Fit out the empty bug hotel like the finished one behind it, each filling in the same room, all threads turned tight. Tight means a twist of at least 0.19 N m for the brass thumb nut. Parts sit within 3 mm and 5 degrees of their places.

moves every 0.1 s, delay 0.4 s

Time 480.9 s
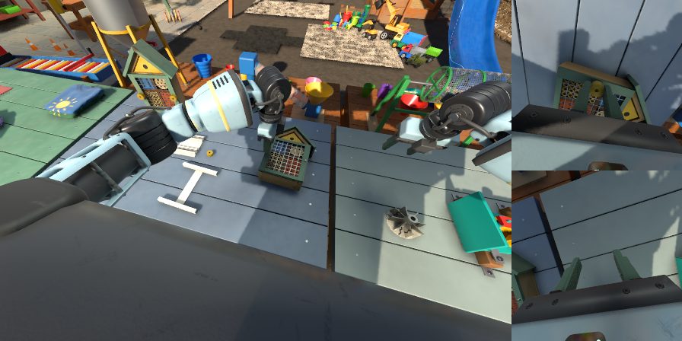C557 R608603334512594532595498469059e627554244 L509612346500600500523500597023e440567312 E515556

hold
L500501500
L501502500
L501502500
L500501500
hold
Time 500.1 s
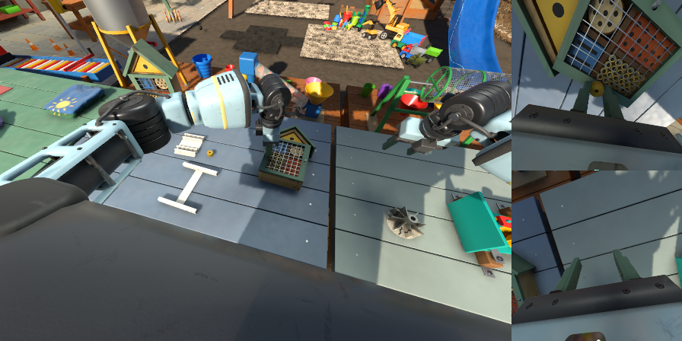C557 R608603334512594532595498469059e627554244 L510616347500600500501500400023e440559314 E515556

L500499500500554500500
L500499500500555500500
L500499500500555500500
L500499500500554500500
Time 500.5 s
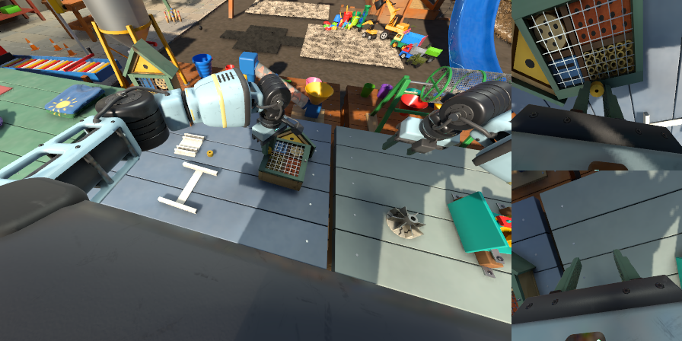C557 R608603334512594532595498469059e627554244 L510616347500600500422500438023e440557314 E515556

L500499500500555500500
L500499500500555500500
L500499500500542500500
L500499500500521500500
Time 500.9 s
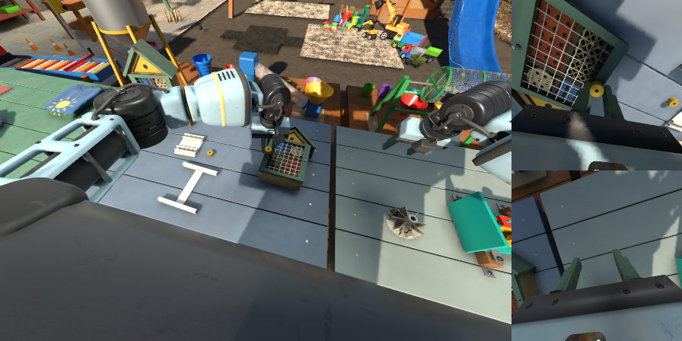C557 R608603334512594532595498469059e627554244 L510616347500600500400500503023e440556315 E515556

hold
hold
hold
hold
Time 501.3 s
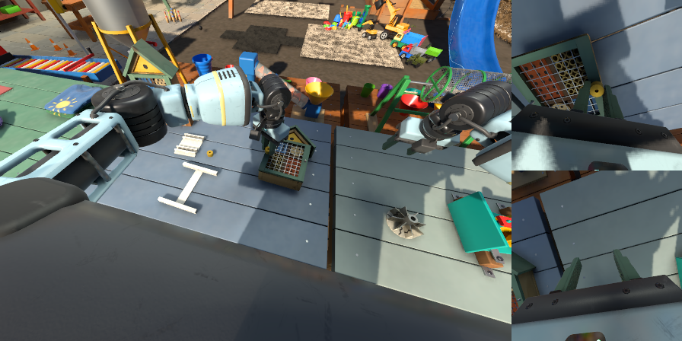C557 R608603334512594532595498469059e627554244 L510616347500600500432500573023e440554315 E515556

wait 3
L500498500500500500511
hold
hold
L499501500
L499501500500488500500
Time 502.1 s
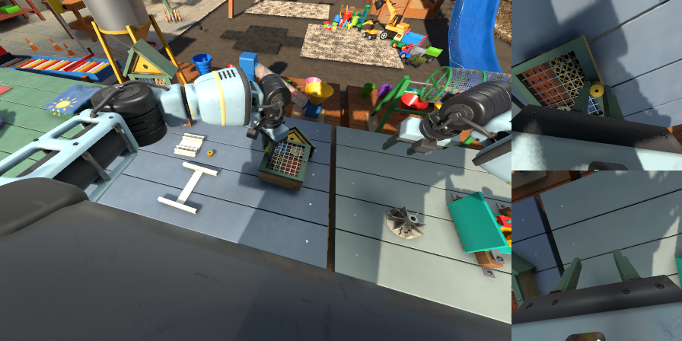C557 R608603334512594532595498469059e627554244 L510616347500600500440500580024e440554315 E515556

L500501500500467500500
L500500500500451500500
L500500500500446500500
L500500500500446500500
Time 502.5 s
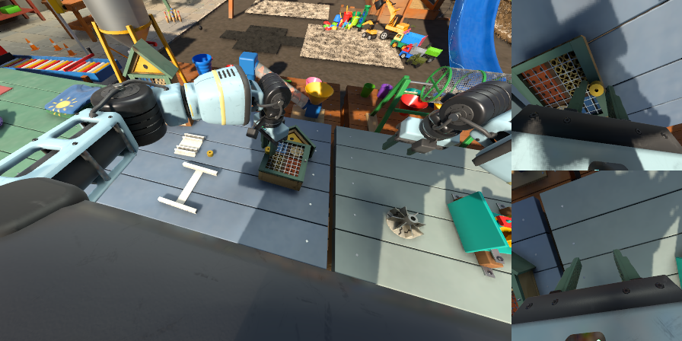C557 R608603334512594532595498469059e627554244 L510616347500600500438500579034e440554315 E515556

L500500500500446500500
L500500500500445500500
L500500499500445500500
L500500499500445500500
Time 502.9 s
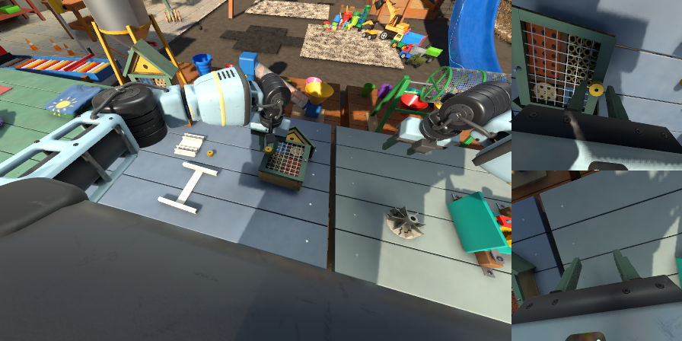C557 R608603334512594532595498469059e627554244 L510616347500600500402500520034e440555315 E515556

L500500500500446500500
L500500501500446500500
L500500500500445500500
L500500500500445500500
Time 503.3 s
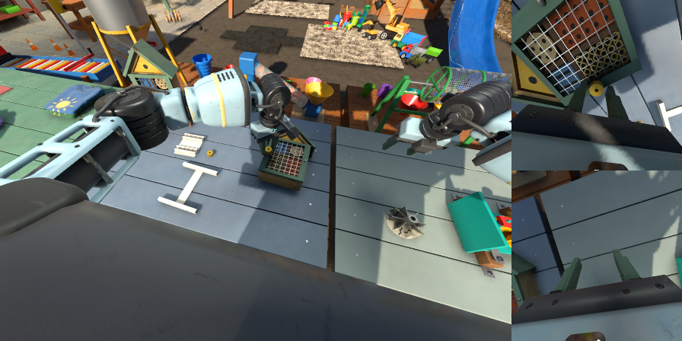C557 R608603334512594532595498469059e627554244 L510616346500600500418500443034e440557314 E515556

L500500500500446500500
L500500500500446500500
L501500500500446500500
L501500500500446500500e501501500
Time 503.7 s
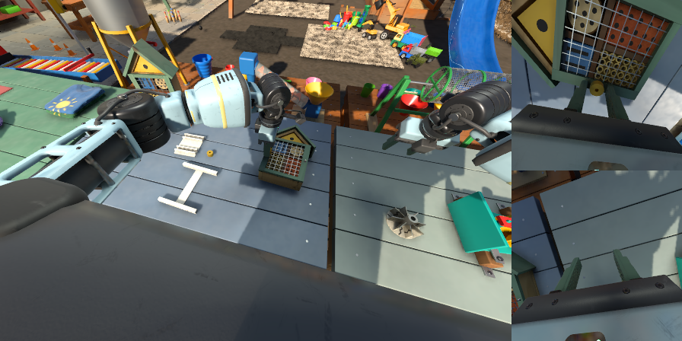C557 R608603334512594532595498469059e627554244 L510616347500600500474500403034e440559314 E515556

L500500500500445500500
L500500500500445500500
L500500500500446500500
L500500500500446501500
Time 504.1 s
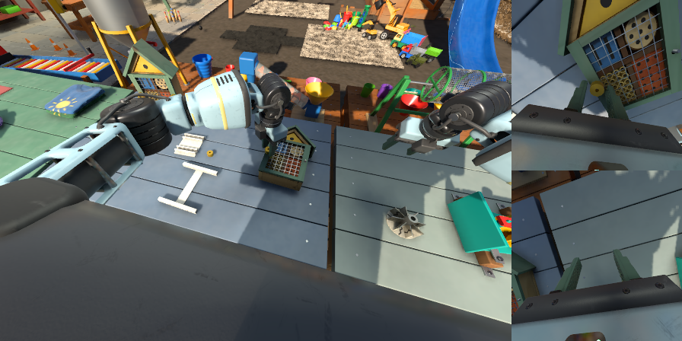C557 R608603334512594532595498469059e627554244 L510616347500600500560500420034e440561314 E515556

L500500499499445501500
L500500500500445500500
L500500500500446500500
L500500500500446500500
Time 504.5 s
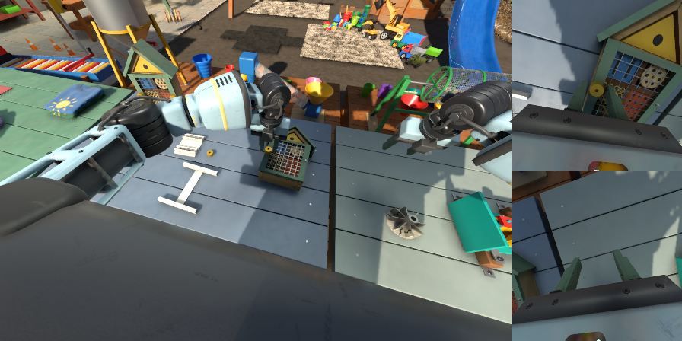C557 R608603334512594532595498469059e627554244 L510616347501600501599499487034e440562313 E515556

L500501500500446500500
L500500500500457500500
L500500500500479500500
hold
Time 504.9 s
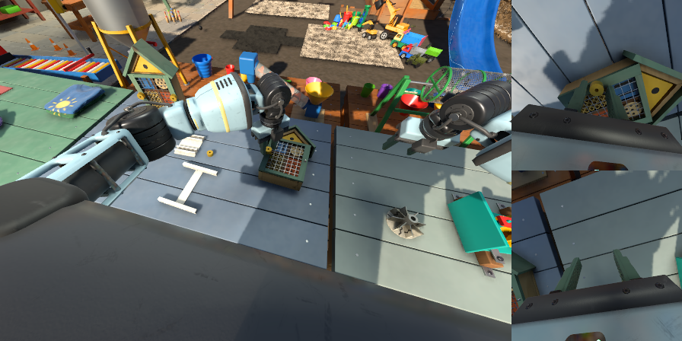C557 R608603334512594532595498469059e627554244 L510616347500600500583500555034e440564313 E515556

hold
hold
hold
hold
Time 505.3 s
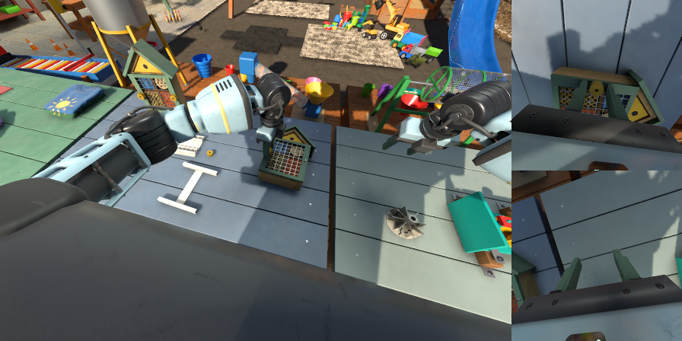C557 R608603334512594532595498469059e627554244 L510616347501600500539499592034e441567312 E515556

L500501500
hold
hold
hold
L500500500500500500466
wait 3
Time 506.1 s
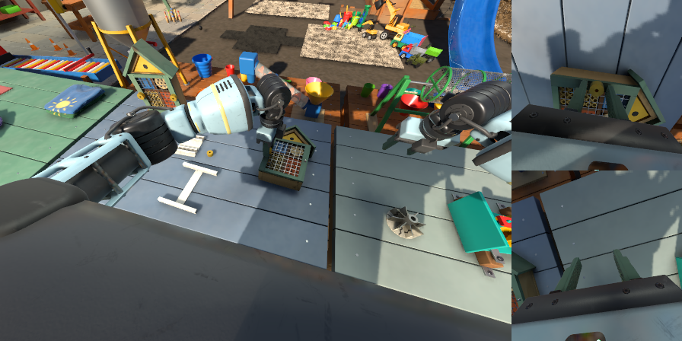C557 R608603334512594532595498469059e627554244 L510616347501600500539499592034e441567312 E515556

L500500500500512500500
L500500500500533500500
L500500500500548500500
L500500500500553500500
